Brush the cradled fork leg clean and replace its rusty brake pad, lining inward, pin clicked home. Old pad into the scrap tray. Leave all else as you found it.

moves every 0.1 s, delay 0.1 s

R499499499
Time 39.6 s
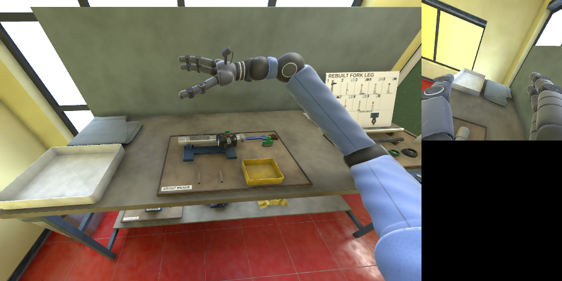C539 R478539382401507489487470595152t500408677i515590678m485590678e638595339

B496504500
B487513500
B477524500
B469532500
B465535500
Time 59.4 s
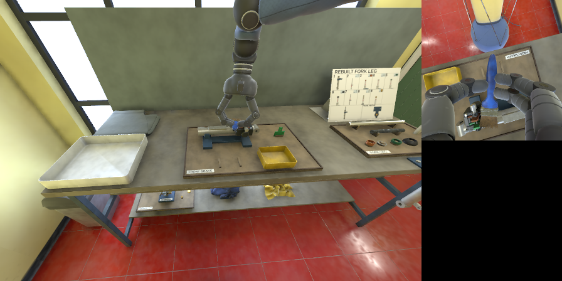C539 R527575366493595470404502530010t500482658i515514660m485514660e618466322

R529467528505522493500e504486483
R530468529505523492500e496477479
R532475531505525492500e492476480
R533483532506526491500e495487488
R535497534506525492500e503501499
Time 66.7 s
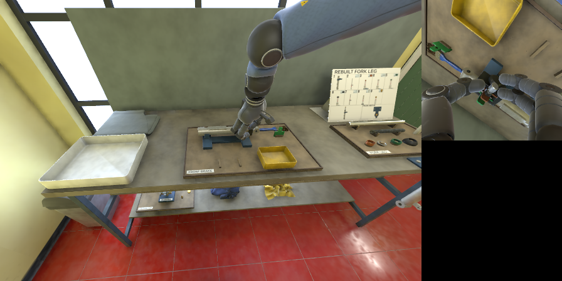C539 R542594379510593535420529447024t500476659i515523660m485523660e623465317

hold
hold
Rt500505500i500496500m500496500
Ri500495500m500495500
Rt500505500i500495500m500495500
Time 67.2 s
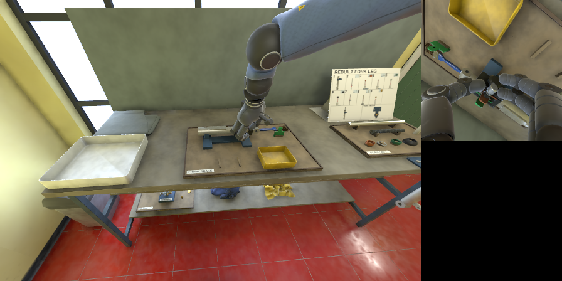C539 R542595379510593535420529447018t500479659i515520660m485520660e623465317

Rt500503500i500495500m500495500
Rt500503500i500495500m500495500
Rt500503500i500495500m500500499
Rt500504499i500495500m500501499
R500499499t500504499i500495500
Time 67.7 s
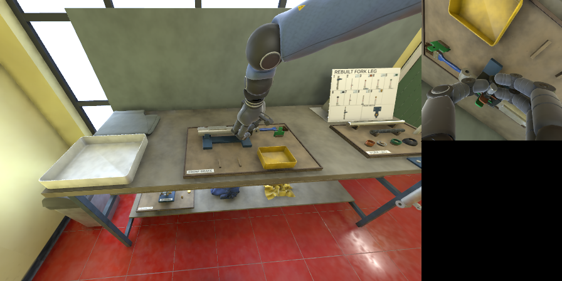C539 R542595379510593535420529447009t500484659i515513660m485517660e623465317

Rt500499500i500495500
Ri500495500
Rt500507496i500495497m500493497
Rt500514491i500491493m500488494
Rt500515491i500491494m500487494
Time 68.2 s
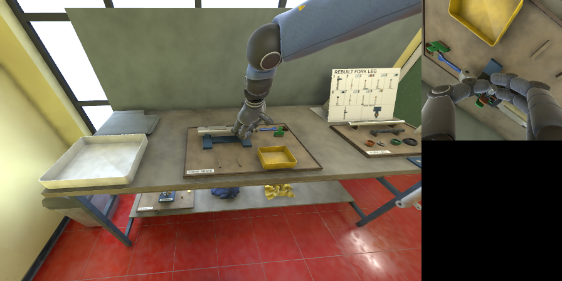C539 R542595379510593535420529447001t500487657i515505657m485517660e623465317

Rt500509495i500497498m500490496
Rt500510495i500497500m500487495
Rt500512493i500496498m500485493
Rt500514491i500494496m500483491
Rt500516489i500493495m500482490
Rt500517488i500492495m500480489
hold
R499498497t500518488i500491494m500478488
R499498494e500498498
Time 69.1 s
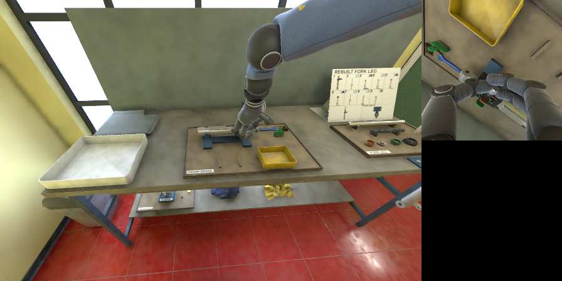C539 R542595379510593535420529447000t500489657i515500655m485517660e623465317

R499498492i500491494
R499498489
R500499488
R500498487
R500498487
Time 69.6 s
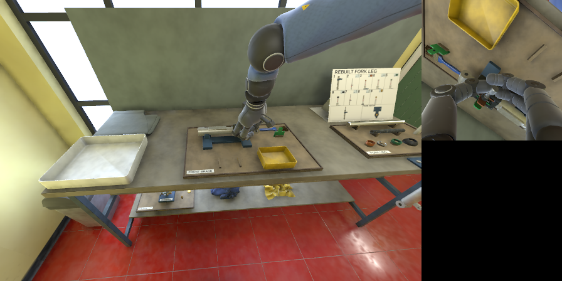C539 R542595375510593535420529447000t500489657i515500656m485517660e623464315

R500499486
R500499486
R500498485
R500498485
R500499485t500518489i500491494m500477487e503498494
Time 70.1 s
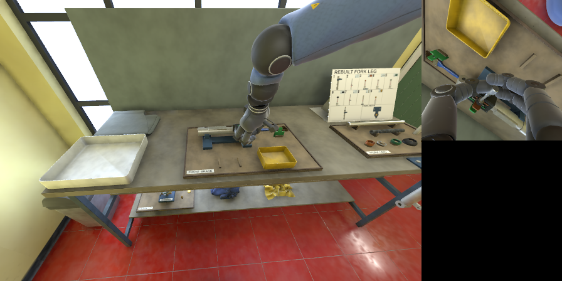C539 R543595368510593535420529447000t500490657i515500656m485517660e624463314

R500499484e503497494
R500498485e504498495
R500499490
R499499496
hold
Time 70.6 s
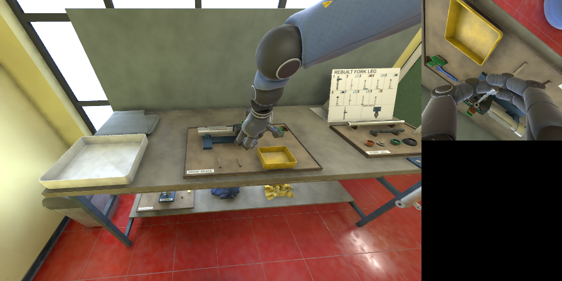C539 R543595363510593535420529447000t500490657i515500656m485517660e625461312

hold
R499499496498496500500
R497499493495493499500
R485502491493490499500
R470507492491489500500
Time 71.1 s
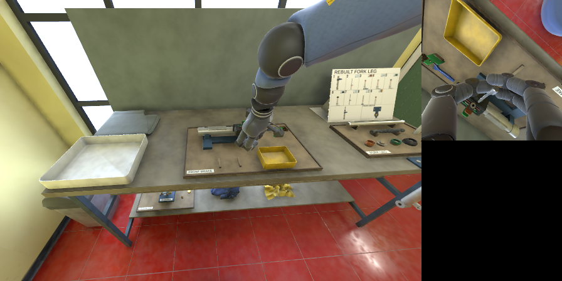C539 R540596361508595530426526438000t500490657i515500656m485517660e625462312

R458511494491489500500e475504523
R452511495492489500500e468504526
R450511495493489501500m500476486e467506527
R450512496493489502500e468509527
R451513495493489502500e468511527
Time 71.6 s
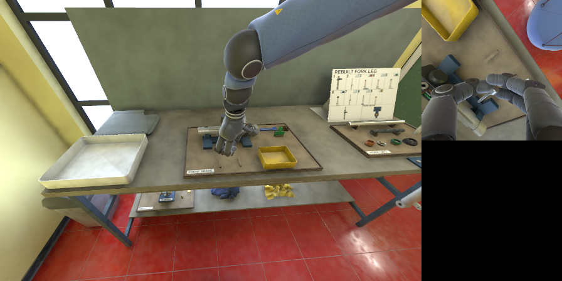C539 R516602358503599517440515421000t500490657i515500656m485517660e607464326

R452513496493489502500e470514526
R460515497494490502500e476516524
R470519497495491502500e483518522
R483520498496494502500e492518518
R492519499498496502500e497517514
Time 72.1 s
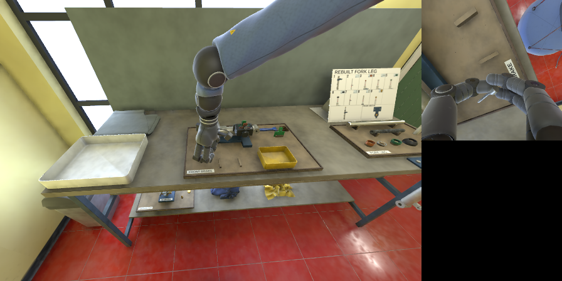C539 R498612356499600506454505411000t500490657i515500656m485517660e593471338

R497515499499498501500
R499511499499499501500
R499507499
R499504499500499500500
hold
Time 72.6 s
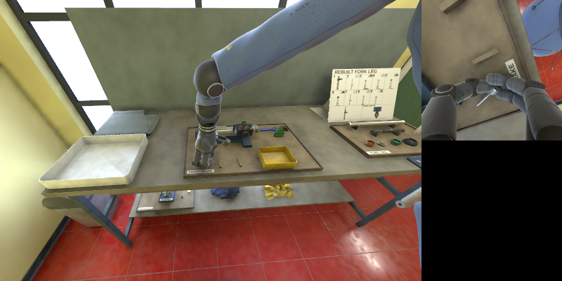C539 R497618356497600504456502410000t500490657i515500656m485517660e592475341

Rt500513492i500493495m500481489
Rt500505498i500497499m500493497
Rt500499500i500501500m500500501
Rt500498500i500502500m500501500
Rt500497500i500504500m500503500
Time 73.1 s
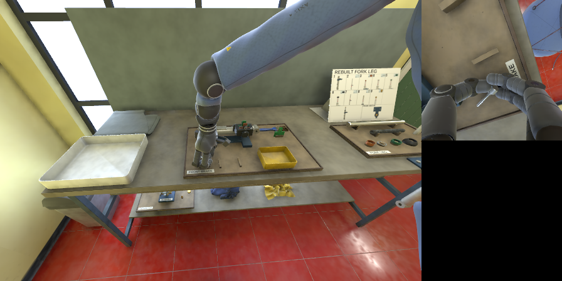C539 R497618356497600504457503410000t500487658i515501656m485518661e592475341

Rt500497499i500505500m500504500
Rt500488500i500519502m500512499
Rt500487501i500519503m500513500
Rt500491501i500516503m500513500
Rt500498501
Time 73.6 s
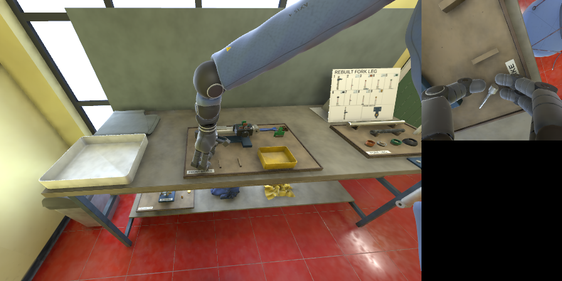C539 R497618356497600504457502410028t500475658i515520659m485530660e592475341

Ri500504501
Ri500503501
Ri500503501m500501500
Ri500503502m500500501
Ri500503502m500499501
Rm500498501
Ri500504502m500497501
Rm500497500
R499498500m500497500
R500489500499503500500m500497500
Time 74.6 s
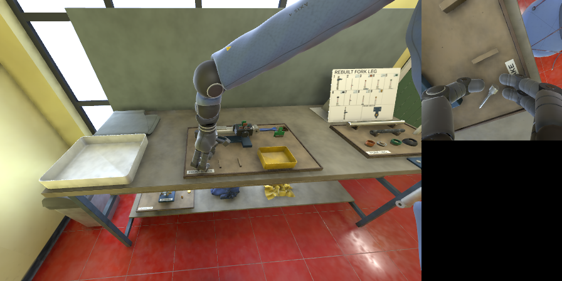C539 R497618356497600504457502410030t500475659i515523660m485531660e592475341

R502477500497506500500m500497500
R509464502495509499500i500499500m500496500e516486484
R517459505494511499500i500498499m500495500e521483479
R526460508495511499500
R533466510495510498500m500497500
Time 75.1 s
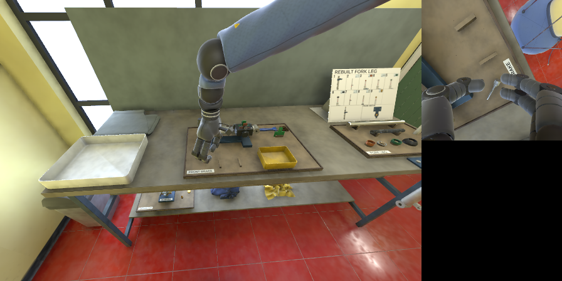C539 R503603358498600497444496417028t500475659i515525661m485526660e603468332

R537471514495510498500
R538473517495510498500e524494482
R538476520495510497500e518494484
R537478524495509497500i500499500e511496489
R535484529494510497500e505499495
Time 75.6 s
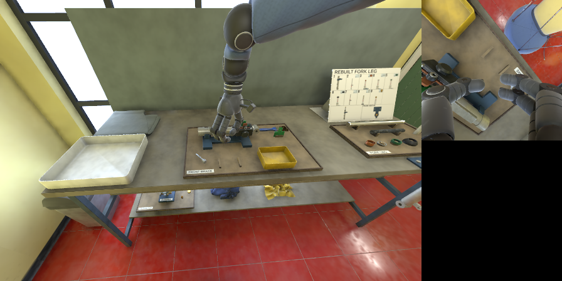C539 R523588367499599488430491429026t500475659i515524660m485524660e615465323

R533488533494510496500e498499501
R531491535495511496500e492501506
R528493533495511496500e489501508
R517499521496509496500
R506503508497506496500
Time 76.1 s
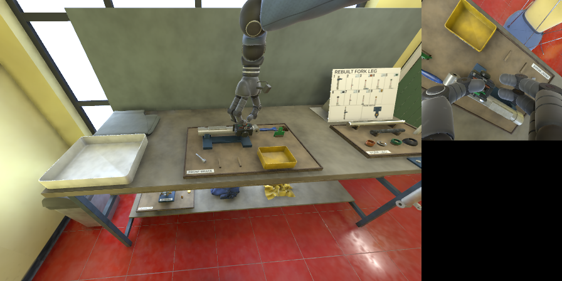C539 R540583383500597478417487445026t500475659i515523660m485524660e613465324

R500503501499503497500
hold
hold
hold
hold
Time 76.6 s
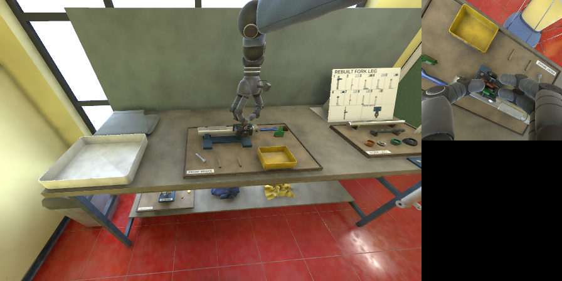C539 R541584384502597476415489449026t500475659i515523660m485524660e611466326

hold
R499506500
R500513501
R500515501
R499511500
R499508498
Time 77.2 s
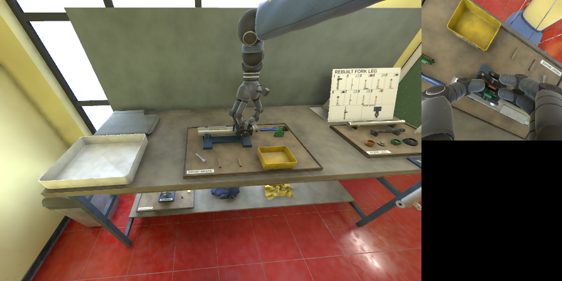C539 R541589385502597476415489449026t500475659i515523660m485524660e611468328

R499506498
hold
hold
hold
R499499498
hold
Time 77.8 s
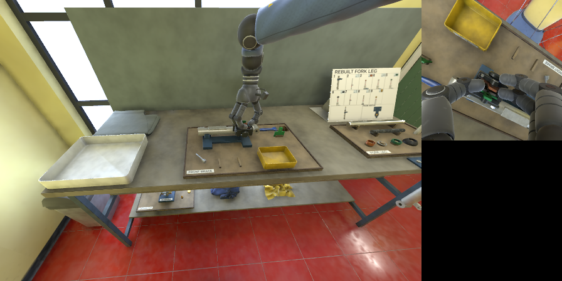C539 R541592385502597476415489449026t500475659i515523660m485524660e612470329

R499499498
hold
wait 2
Rt500505500i500495500m500495500
hold
Ri500495500m500495500
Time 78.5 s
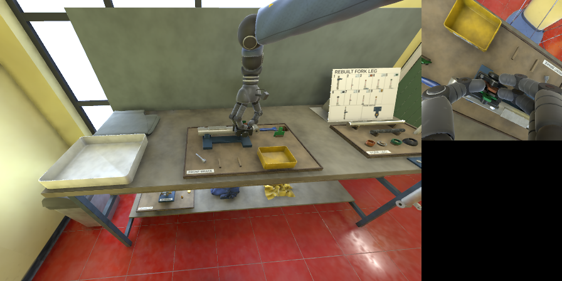C539 R541592384502597476415489449019t500479659i515520660m485520660e612470329

Rt500503500i500495500m500495500
Rt500503500i500495500m500495500
Rt500503500i500495500m500495500
Rt500504500i500495500m500500499
Rt500499499i500495499m500501499
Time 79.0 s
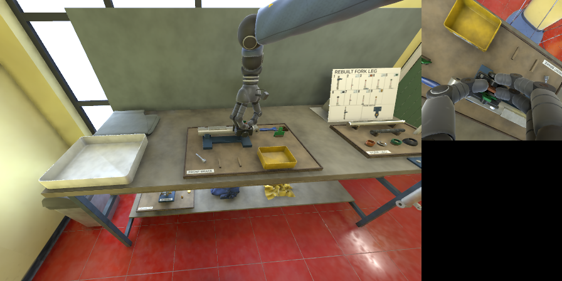C539 R541592384502597476415489449010t500482660i515513660m485517661e612470329

Ri500495500
Ri500495500
Rt500504499i500499499m500497499
Rt500506498i500499498m500496498
Rt500504499i500501499m500497499
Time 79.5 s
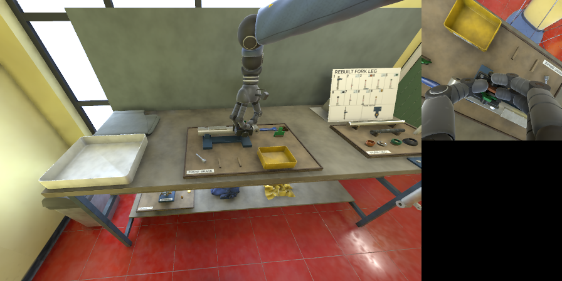C539 R541592384502597476415489449007t500483658i515508659m485517660e612470329

Rt500503499i500500499m500496499
hold
Rt500503498i500499500m500495498
Rt500504498
R499497499
R499494499
R499490499t500504498i500499500m500494498
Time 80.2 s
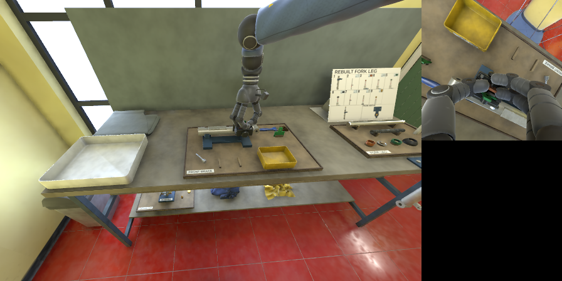C539 R541592384502597476415489449006t500484658i515508659m485517660e612470329

R499487499
R499484499t500505498e497493495
R499482499i500499499m500494497e496491494
R502476496t500506497i500498499m500493497e499489490
R506469491t500507496e503486485
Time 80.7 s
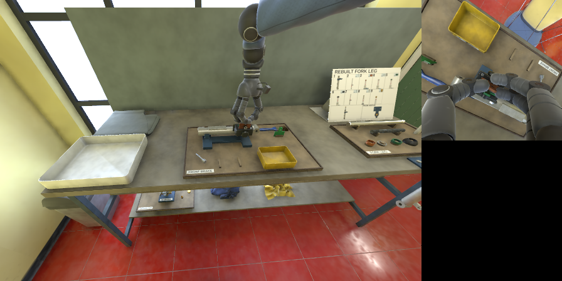C539 R541584384502597476415489449005t500484659i515507658m485517661e611465325

R514474483i500498499m500492496e513488481
R522491475t500507496i500498499m500491496e525496481
R528506470e533504482
R529511469e534508482
R527513470e533509483
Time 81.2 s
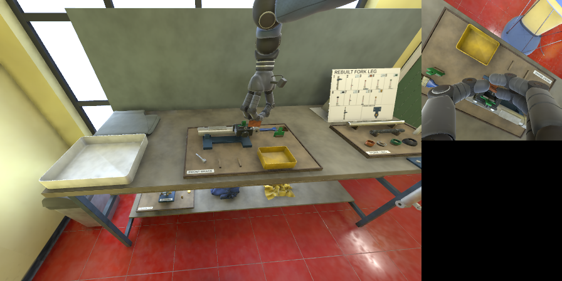C539 R552579373502597476415489449004t500485659i515504657m485517660e625463314

R526515471e532511484
R526517471e532513485
R526519472e531514485
R523523474e528516488
R520528477e525518493
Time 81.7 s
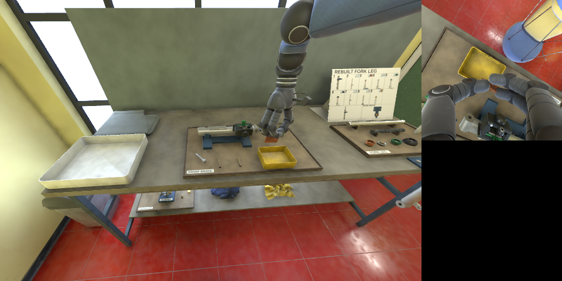C539 R566589358501597476415489449004t500485659i515504657m485517660e642470305

R515530483e520519499
R508528490e513517504
R503524495e507515507
R501519497e504512507
R500513498
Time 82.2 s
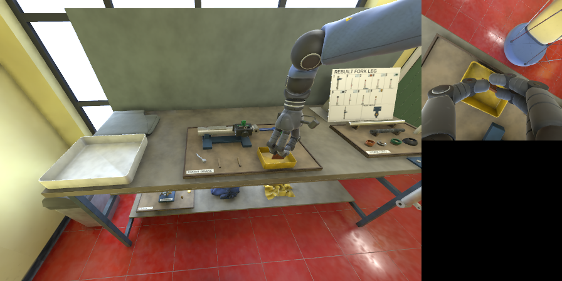C539 R572604352502597476415489449004t500485659i515504657m485517660e647477306

R499507499
hold
hold
R499499499t500504498m500495498
Rt500499500m500499500
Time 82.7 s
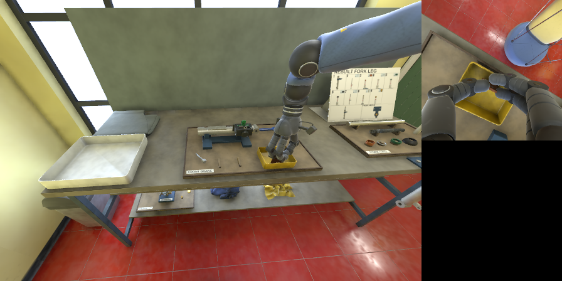C539 R572607352502597476415489449004t500485659i515504657m485517660e648479307

Rt500498500i500502500m500501500
Rt500497500i500503500m500503500
Rt500496499i500505500m500504499
Rt500492499i500513501m500508499
Rt500493500i500515502
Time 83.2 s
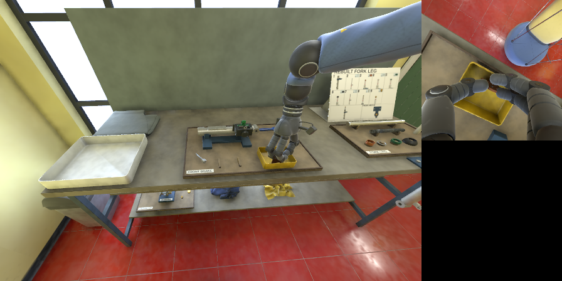C539 R572607351502597476415489449011t500481658i515508657m485521660e648479307

Ri500513502m500502500
Ri500508502m500499500
Rm500498500
hold
hold
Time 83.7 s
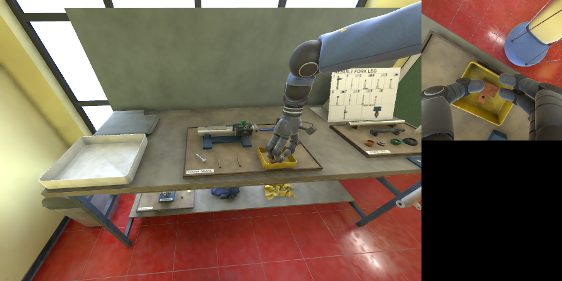C539 R572607351502597476415489449027t500475659i515523659m485524660e648479307

hold
R499487500502499500500
R501477504504496501500
R505474516505494502500e502490487
R509479531505493502500t500505500i500496500m500496500e497492495
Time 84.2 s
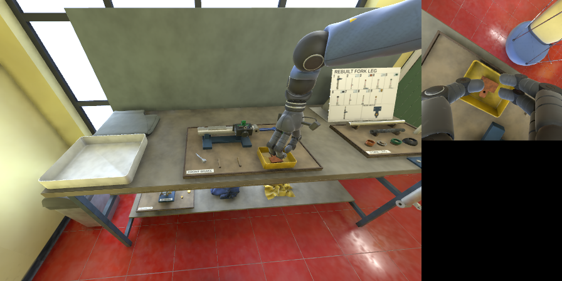C539 R573600355501598480418490444027t500474659i515523660m485524660e649476303

R511488541505494501500t500502499i500499500m500499500e494497504
R512496545505494500500t500504498i500497499m500497499e493502510
R513500546505494500500t500499500i500500501m500499500e493503512
R514500546505495501500t500502499i500498499m500497499e495506513
R513499545505495501500t500501501i500498500m500498500e502517516
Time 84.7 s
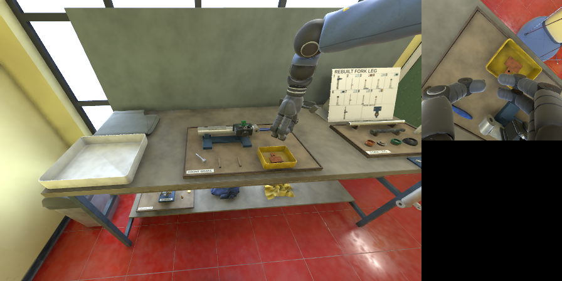C539 R580598379500599488425492435021t500478658i515521660m485521660e645475307

R513500545506495500500t500501500m500499500e501520518
R513501546506495500500t500503499i500497499m500497499e496513516
R512500544506495500500t500501500i500500501m500499500e492507514
R508504531506495500500t500503499i500498499m500498499e498509510
R504509516505495500500t500499501i500501501m500501501e507515506
